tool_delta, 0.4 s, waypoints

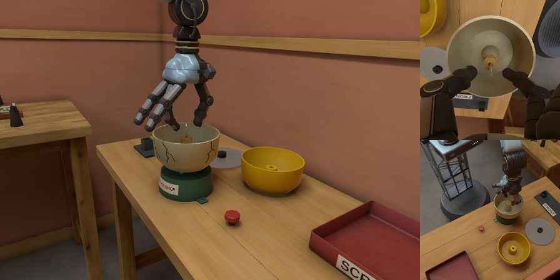R -56 218 746, 0 100 0, -79 0 -61, 46, tips 0 -36 176, 30 124 157, 0 34 178, -30 124 157. Camera 420, 1 34 94, 100 -3 0

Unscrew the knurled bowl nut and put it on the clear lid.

R501500541499500501499t500500500i500500500m500500500
